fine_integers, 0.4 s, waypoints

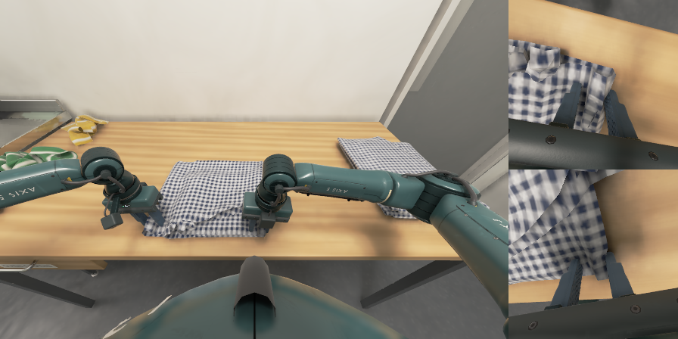R 356 -13 836, 1 16 -99, 0 -99 -16, 31. L 373 283 838, -1 -10 -99, 0 99 -10, 32. Base. Head 0 43. Camera 112 0 1281, 73 0 -68, 0 -100 0
35584,-1322,83644,-29816,17,-112,3112,37268,28292,83829,-18,-31251,1581,3180,0,0,0,14,7520

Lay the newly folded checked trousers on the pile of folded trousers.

35583,-722,83444,-29885,52,-93,2017,37069,27692,83629,-6,-31233,1397,2077,-17,24,1,19,7519
